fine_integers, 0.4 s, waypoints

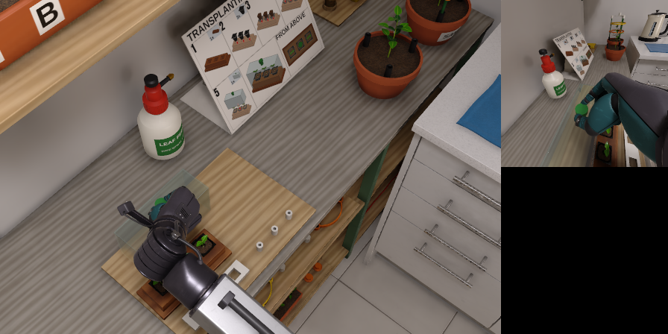R 858 -177 225, 63 -9 -77, -15 -99 0, 3, tips 15 29 121, 16 63 122, 7 32 77, -8 29 70, -16 30 60. Base. Camera 392 208 1240, 30 -46 -84, -83 -55 0
85844,-17697,22465,28983,-2159,10533,348,1515,2925,12115,1564,6322,12235,661,3226,7675,-818,2853,7014,-1603,2963,6024,0,0,0

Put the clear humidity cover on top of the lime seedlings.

79730,-14967,19502,28763,-2841,10495,0,1956,5734,10819,2096,3326,11035,662,3128,7274,-811,2814,6494,-1607,3052,5867,-8,22,-3
